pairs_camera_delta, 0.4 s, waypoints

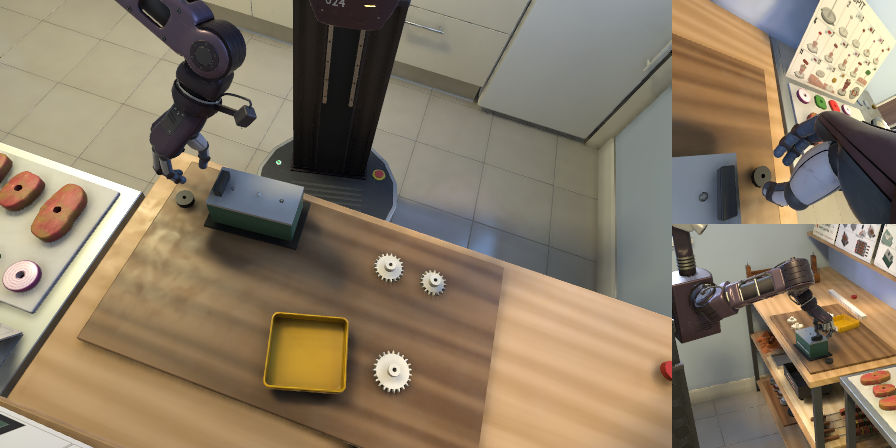R -231 -87 643, -2 44 90, -83 49 -26, 25, tips 12 20 104, 20 59 105, 5 58 105, -8 33 56, -18 33 50. Base. Camera 665, 9 -47 -88

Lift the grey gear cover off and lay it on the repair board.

position x=+40 y=+0 z=-6 rotation rx=-2.6 ry=+24.1 rz=+35.2 grip=-6 thumb thumb_x=+1 thumb_y=+3 thumb_z=+0 index index_x=+0 index_y=-1 index_z=+1 middle middle_x=+0 middle_y=-1 middle_z=+0 ring ring_x=+0 ring_y=+0 ring_z=-1 little little_x=+0 little_y=+0 little_z=+0 | base forward=+0 left=+0 turn_left=+0.0
